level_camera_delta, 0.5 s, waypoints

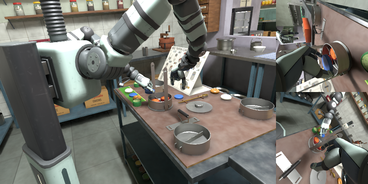R 161 292 770, 0 100 1, -52 -1 86, 38, tips 12 4 104, 13 73 105, 6 36 62, -8 34 55. L 36 381 952, 48 79 38, -63 1 78, 36, tips 14 -3 105, 13 -67 105, 5 -38 53, -8 -36 47. Base. Camera 1268, -3 37 93, 100 9 0

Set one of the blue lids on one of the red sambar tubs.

R500500500500500500501t500500500i500500500m500500500r500500500 L586524496500499500485t501482499i502517497m500500501r500500500 B500500500
